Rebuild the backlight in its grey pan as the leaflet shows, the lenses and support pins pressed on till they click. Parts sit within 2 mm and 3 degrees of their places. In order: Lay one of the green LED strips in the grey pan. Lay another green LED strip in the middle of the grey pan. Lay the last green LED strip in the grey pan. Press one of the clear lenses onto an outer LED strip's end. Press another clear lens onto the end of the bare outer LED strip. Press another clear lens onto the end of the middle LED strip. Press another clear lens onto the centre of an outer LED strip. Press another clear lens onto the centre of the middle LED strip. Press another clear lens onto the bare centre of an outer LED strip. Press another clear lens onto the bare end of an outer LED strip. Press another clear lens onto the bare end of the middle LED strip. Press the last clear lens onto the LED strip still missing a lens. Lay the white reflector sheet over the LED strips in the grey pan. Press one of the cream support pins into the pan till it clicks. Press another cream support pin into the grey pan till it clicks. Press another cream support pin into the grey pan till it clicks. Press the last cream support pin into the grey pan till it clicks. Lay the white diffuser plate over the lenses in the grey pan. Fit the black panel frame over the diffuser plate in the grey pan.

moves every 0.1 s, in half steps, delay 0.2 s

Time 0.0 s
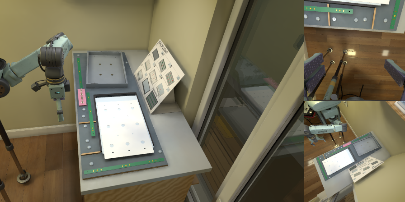C539 R429671434500600500534500406120e408642516

hold
B504499500
B515496499
B530492497
B544488496
B553486496
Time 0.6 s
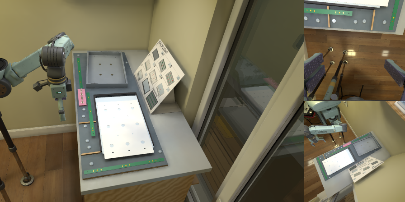C539 R432671434501600500533500406120e410642516

B555485496
B553485496
B547487496
B535491497
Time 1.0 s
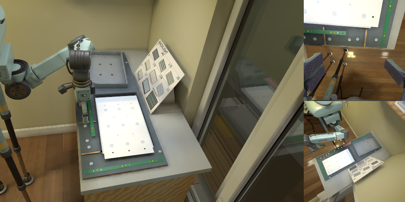C539 R456671434500600500532500405120e432642516

B521494498
hold
hold
hold
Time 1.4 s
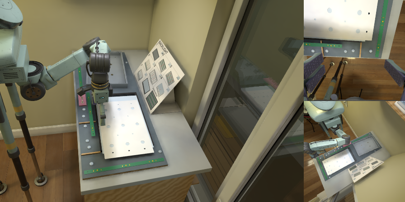C539 R470671434500600500532500405120e450642516

hold
hold
hold
hold
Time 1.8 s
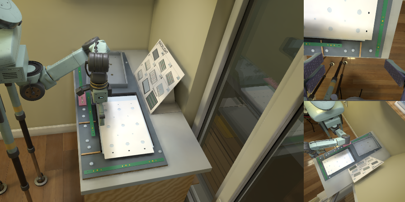C539 R469671433500600500532500405120e449642516

R510528474500500500460
R518556445500502500460
R522566431500502500460
R521566433500502500460
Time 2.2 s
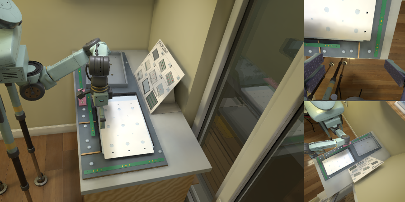C539 R470675430500600500531500405118e451642514

R520564435498502499460e523524448
R522566436498502499460e521524448
R522568436499500498460
R519570439499500498460
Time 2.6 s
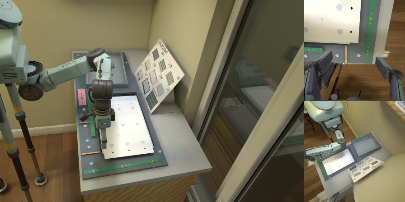C539 R475690415499600500530501405086e457648503

R518574443498502499460
R516576451498502499461
R512572466498502499500e511532474
R504558485e507520491
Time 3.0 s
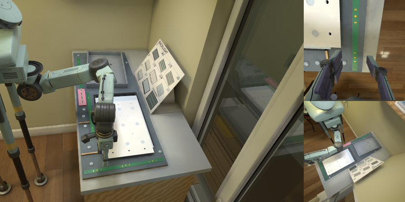C539 R479705402499600500529500404049e461656491

R501532496
hold
hold
hold
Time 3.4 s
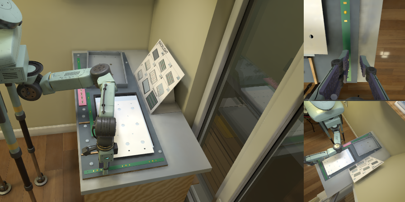C539 R480715399499600500528500404024e463661488

hold
R500512500
R500524500
R500524500
R498514499
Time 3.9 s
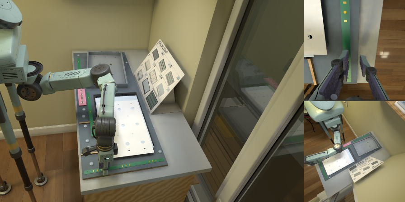C539 R480717399500600500528500404024e463661488

R490508497
R479504494
R458500488
R440500483e497490489
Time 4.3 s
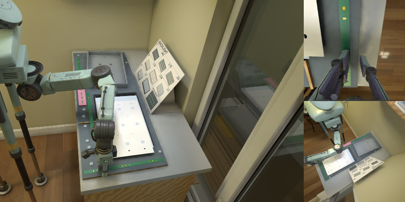C539 R479720399500600500528500404024e464663488

R435500480e496488484
R435500480e497490482
R436500482500500500500e497494481
R436500482e496492478
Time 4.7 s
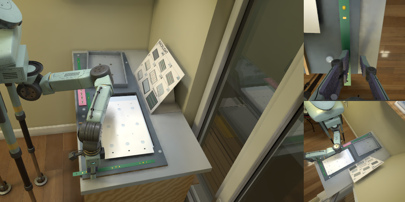C539 R466720395500600500528500404024e463662486

R437500480e494492476
R436500482e494492476
R435500481e495494474
R438500483e495494474
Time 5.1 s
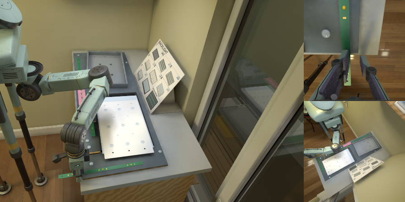C539 R453720391500600500528500404024e462660482

R452500484e494494476
R466500488
R481502495
hold
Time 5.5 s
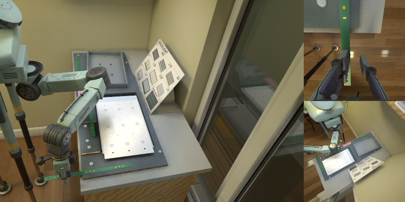C539 R441720388500600500528500404024e461658476

hold
hold
R502486501e504510501
R507474504500500500503e508520502
R526480518e509518519
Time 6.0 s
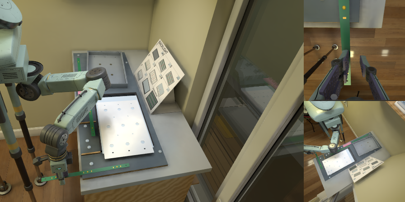C539 R439720387500600500528500404024e461658475

R545494533e509512540
R547502538e507508541
R537502529e505504535
R518500516
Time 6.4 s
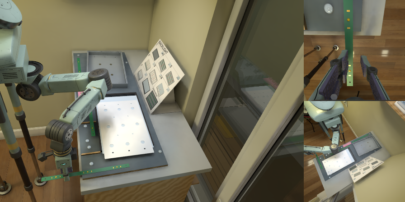C539 R445716391500600500528500404027e463662479

hold
R500500500
hold
R500502500
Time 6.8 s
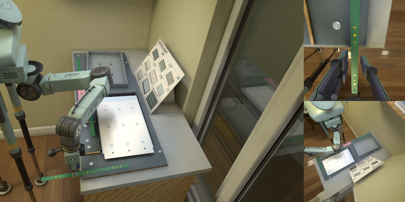C539 R450716395500600500528500404027e463662484

R500518500
R501532498502502501481
R501524498
hold
hold
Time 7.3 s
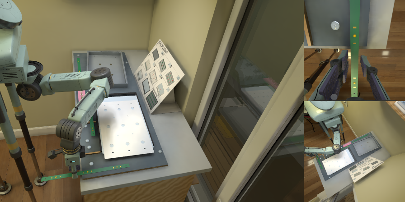C539 R450720395500600500528500404026e464664484

hold
R500500500
hold
hold
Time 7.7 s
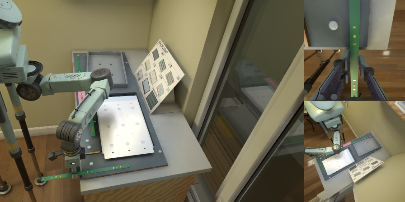C539 R450721395500600501527501404017e464664484

R501480511500508500500
R503462526500518500500
R504462559500522500500
R506474589500522500500e496494588
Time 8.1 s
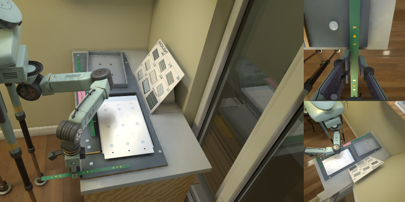C539 R450719396500600501525501403017e464664484

R510482605500522500500e491500606
R509490608502522501500e487508606
R509496608501522502500e481516605
R510496613501522502500
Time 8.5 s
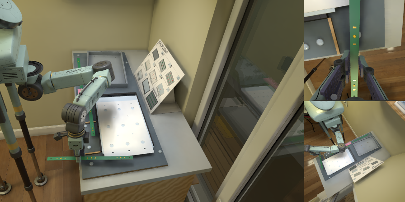C539 R451713413501600499509499400017e463663502

R510496613502522501500e466520607
R509496608502522501500e449494606
R509498608502524501500e441498606
R510496613502524501500e429496605
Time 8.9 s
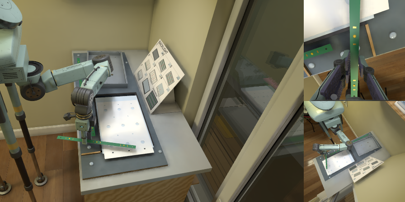C539 R453712436500600499492499400017e457667525

R508496610502522501500e423496597
R508496610502522501500e420508592
R509496607502522501500e412500583
R510498611502522501500e397484577
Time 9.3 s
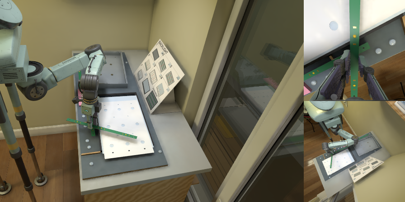C539 R455711460500600500475500403017e442666548

R507496608502520501500e400490565
R509496608502522501500e401496557
R511496609500522500500e401500547
R509496607500522500500e404496537
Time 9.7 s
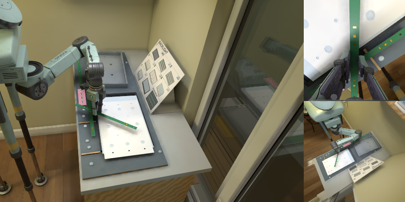C539 R457710483500600500460500408017e421666565

R509496608502522499500e411496529
R509496608502522499500e415490520
R510496611502522501500e418492516
R509496607502522501500e437502511
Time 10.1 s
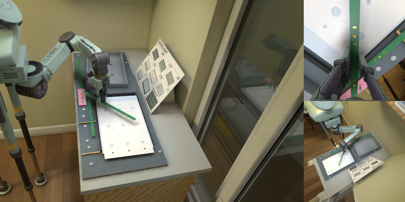C539 R459709507500600500445500416017e401666574

R511496609502522499500e438492505
R509498607501522498500e445494503
R509496607500522500500e460502503
R509496608502522501500e465490498
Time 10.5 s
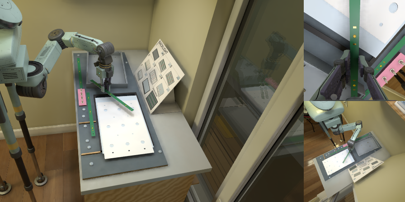C539 R461709531500600500432500427017e385665576

R511496609502522499500e471490498
R509496607502522499500e483504501
R510496611502522499500e491514504
R511498607500522500500e503512503
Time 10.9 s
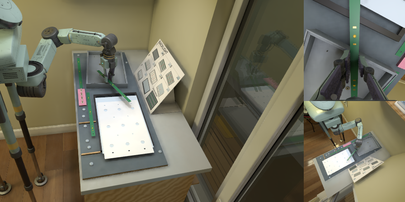C539 R462708554500600500421499439017e377664576

R511496609500522500500e504496499
R511496607502522499500e512480495
R511496607504522499500e516488496
R511496609502522499500e529500500
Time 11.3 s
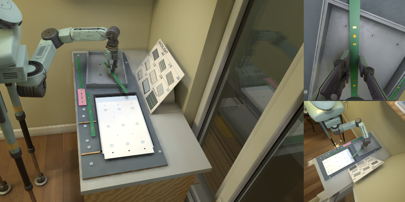C539 R464707578499600499412499453017e377666577

R511500607502522499500e535508502
R510504603502522499500e541510501
R510514582502522499500e537510500
R508522560502522499500
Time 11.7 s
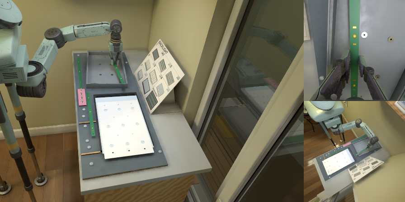C539 R466707602500600499405499468017e382665577

R506516531
R504504507502504501500
hold
hold
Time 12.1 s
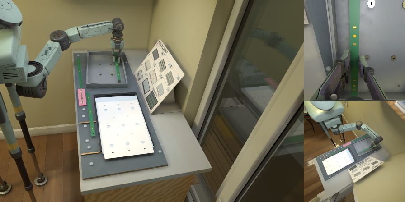C539 R467710615500600500402500481017e388668577

R502524499
R502542499
R502540501
R500522500
